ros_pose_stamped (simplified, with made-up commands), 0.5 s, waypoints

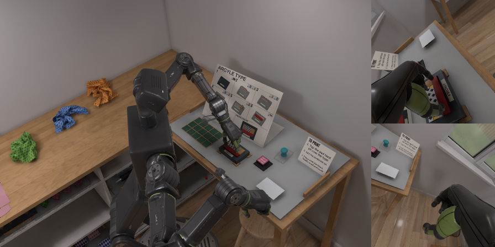R 338 -404 312, 0 0 -100, 97 25 0, 26, tips 15 18 124, 15 75 126, 7 43 74, -10 40 66, -21 39 59. L 377 135 72, -1 0 -100, -51 86 0, 40, tips 15 -9 125, 15 -85 126, 7 -43 74, -10 -40 66, -21 -39 59. Base. Camera 107 -1128 1438, 4 74 -67, 98 -15 -11
right_pose: {position: {x: 0.3378, y: -0.4043, z: 0.3120}, orientation: {x: -0.613, y: -0.790, z: 0.001, w: 0.001}}
right_gripper: {position: 0.0257}
right_thumb: {thumb_x: 0.0147, thumb_y: 0.0183, thumb_z: 0.1244}
right_index: {index_x: 0.0145, index_y: 0.0748, index_z: 0.1256}
right_middle: {middle_x: 0.0066, middle_y: 0.0432, middle_z: 0.0743}
right_ring: {ring_x: -0.0098, ring_y: 0.0401, ring_z: 0.0658}
right_little: {little_x: -0.0210, little_y: 0.0395, little_z: 0.0594}
left_pose: {position: {x: 0.3774, y: 0.1347, z: 0.0724}, orientation: {x: 0.263, y: -0.965, z: -0.001, w: 0.005}}
left_gripper: {position: 0.0401}
left_thumb: {thumb_x: 0.0148, thumb_y: -0.0092, thumb_z: 0.1245}
left_index: {index_x: 0.0147, index_y: -0.0851, index_z: 0.1256}
left_middle: {middle_x: 0.0066, middle_y: -0.0435, middle_z: 0.0738}
left_ring: {ring_x: -0.0102, ring_y: -0.0397, ring_z: 0.0661}
left_little: {little_x: -0.0212, little_y: -0.0386, little_z: 0.0594}
base: {forward: 0.0000, left: 0.0000, turn_left: 0.000}

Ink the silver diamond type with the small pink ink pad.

right_pose: {position: {x: 0.3381, y: -0.4046, z: 0.3118}, orientation: {x: -0.613, y: -0.790, z: 0.001, w: 0.001}}
right_gripper: {position: 0.0258}
right_thumb: {thumb_x: 0.0147, thumb_y: 0.0184, thumb_z: 0.1244}
right_index: {index_x: 0.0144, index_y: 0.0745, index_z: 0.1256}
right_middle: {middle_x: 0.0066, middle_y: 0.0431, middle_z: 0.0737}
right_ring: {ring_x: -0.0098, ring_y: 0.0403, ring_z: 0.0654}
right_little: {little_x: -0.0215, little_y: 0.0395, little_z: 0.0588}
left_pose: {position: {x: 0.4548, y: 0.0829, z: 0.0886}, orientation: {x: 0.261, y: -0.965, z: -0.001, w: 0.004}}
left_gripper: {position: 0.0270}
left_thumb: {thumb_x: 0.0154, thumb_y: -0.0157, thumb_z: 0.1240}
left_index: {index_x: 0.0153, index_y: -0.0778, index_z: 0.1251}
left_middle: {middle_x: 0.0066, middle_y: -0.0435, middle_z: 0.0739}
left_ring: {ring_x: -0.0102, ring_y: -0.0407, ring_z: 0.0656}
left_little: {little_x: -0.0212, little_y: -0.0396, little_z: 0.0589}
base: {forward: 0.0000, left: -0.0002, turn_left: 0.000}
